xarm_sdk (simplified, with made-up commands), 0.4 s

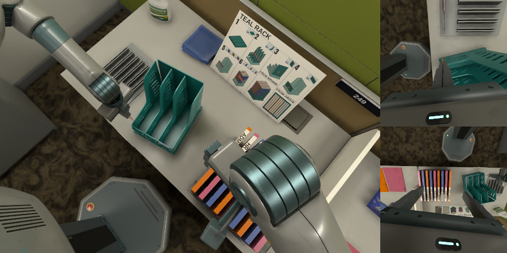R 491 -180 608, 0 0 -100, 0 100 0, 128. L 421 263 175, 2 0 -100, 96 26 2, 1. Camera 413 -141 1139, 17 21 -96, 77 -63 0
right.set_servo_cartesian([490.6, -179.5, 607.9, -179.9, -0.1, 180.0])
right.set_gripper_position(850)
left.set_servo_cartesian([420.7, 263.0, 174.8, 179.1, 0.0, 105.2])
left.set_gripper_position(5)

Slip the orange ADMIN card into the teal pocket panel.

right.set_servo_cartesian([490.7, -180.0, 607.8, -180.0, -0.1, 180.0])
left.set_servo_cartesian([430.8, 157.4, 180.1, 179.0, 0.0, 110.0])
left.set_gripper_position(0)
